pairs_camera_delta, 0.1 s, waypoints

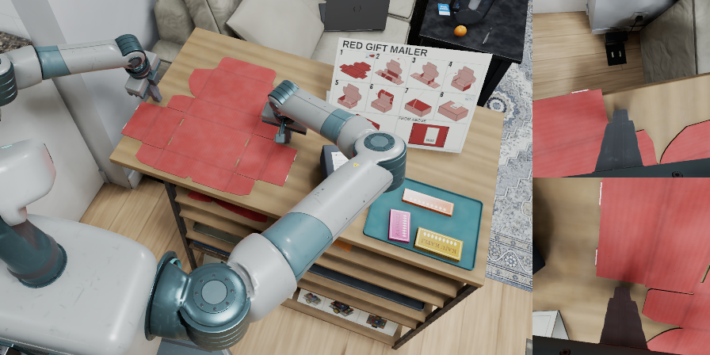R 64 -120 1392, 6 30 95, -94 -31 16, 0. L -347 -255 1462, 6 30 95, 34 -90 27, 0. Base. Camera 2003, 3 -52 -85

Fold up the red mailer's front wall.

R: position x=+0 y=+5 z=+9 rotation rx=+0.4 ry=+0.1 rz=-0.1 | L: position x=+0 y=+5 z=+9 rotation rx=+0.4 ry=-0.1 rz=-0.2 | base forward=+0 left=+0 turn_left=+0.0
